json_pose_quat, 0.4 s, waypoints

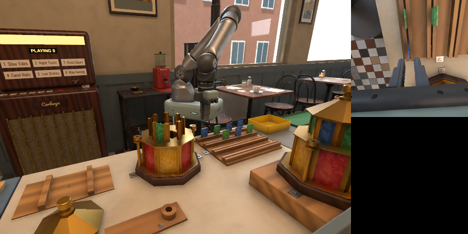R 342 246 109, 0 0 -100, 60 80 0, 16. Base. Camera 1059 485 362, -84 -45 -32, -47 89 -2
{"arm": {"position": [0.342, 0.246, 0.109], "rotation": [0.000, -0.314, -0.950, -0.001], "gripper": 0.016}, "base": [0.000, 0.000, 0.000]}

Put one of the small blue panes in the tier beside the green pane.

{"arm": {"position": [0.340, 0.246, 0.057], "rotation": [0.001, -0.315, -0.949, -0.002]}, "base": [0.000, 0.000, -0.001]}
